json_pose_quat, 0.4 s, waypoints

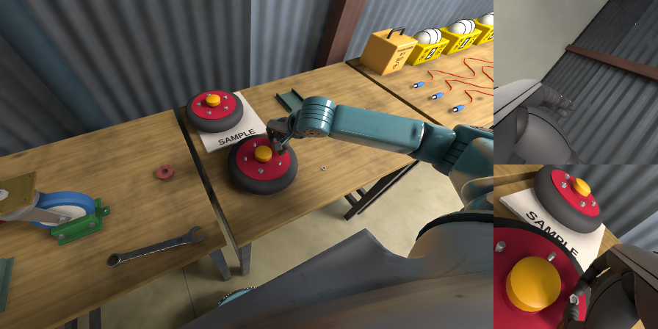R 473 -288 56, -1 0 -100, 100 -4 -1, 6, tips 18 31 106, 18 60 108, 6 45 63. L 434 439 631, 100 -9 2, -8 -96 -26, 96, tips 15 12 123, 21 -106 124, 4 -106 125. Base. Head -25 54. Camera 134 -31 535, 53 -25 -81, -42 -91 0
{"right": {"position": [0.473, -0.288, 0.056], "rotation": [0.001, -0.721, -0.693, 0.003], "gripper": 0.006, "thumb": [0.018, 0.031, 0.106], "index": [0.018, 0.060, 0.108], "middle": [0.006, 0.045, 0.063]}, "left": {"position": [0.434, 0.439, 0.631], "rotation": [0.062, -0.688, 0.120, -0.712], "gripper": 0.096, "thumb": [0.015, 0.012, 0.123], "index": [0.021, -0.106, 0.124], "middle": [0.004, -0.106, 0.125]}, "base": [0.000, 0.000, 0.000], "head": [-0.438, 0.941]}

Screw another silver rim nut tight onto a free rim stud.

{"right": {"position": [0.474, -0.287, 0.056], "rotation": [0.002, -0.420, -0.907, 0.003], "gripper": 0.008, "index": [0.018, 0.063, 0.108], "middle": [0.006, 0.044, 0.063]}, "left": {"position": [0.434, 0.438, 0.631]}}
